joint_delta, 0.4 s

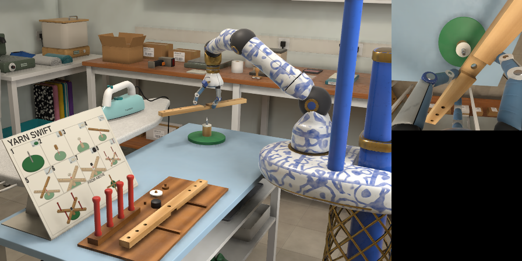R joints -3 53 -51 72 39 75 -21, 562 -234 932, -3 2 -100, 89 -46 -4, 89, tips 0 -4 144, 65 41 145, -65 41 145. Torso joints 504. Base. Camera -321 1633 1465, 44 -85 -30, -89 -46 2

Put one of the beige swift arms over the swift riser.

R479482498557502457485485t500512493i497492502m504492502
